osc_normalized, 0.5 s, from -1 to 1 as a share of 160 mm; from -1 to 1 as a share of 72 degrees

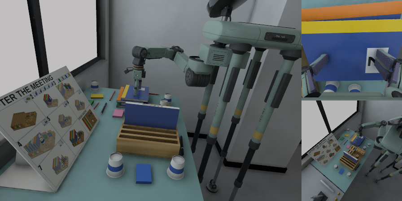R 572 -65 846, 0 0 -100, 2 -100 0, 115. Base. Camera 460 983 1269, 1 -91 -41, -99 -6 10

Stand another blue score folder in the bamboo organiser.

[0.002, -0.053, -0.001, 0.000, -0.001, -0.177, -0.91, 0.000, 0.000, 0.000]
